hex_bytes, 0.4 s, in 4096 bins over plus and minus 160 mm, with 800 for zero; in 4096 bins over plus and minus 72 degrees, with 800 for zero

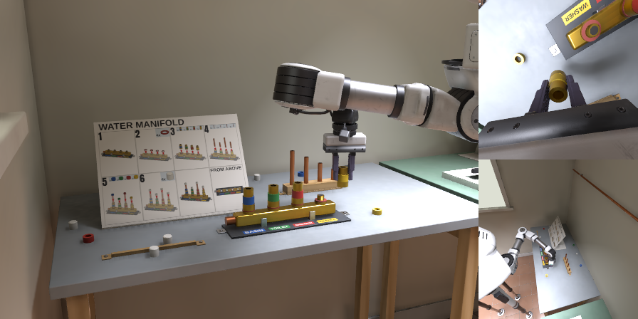R 290 372 1277, 0 100 0, -100 0 0, 30. Base. Camera 1292, 0 24 97, 100 2 0

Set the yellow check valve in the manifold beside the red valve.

8DB8FA79A7FE7FE33CFE5800800800
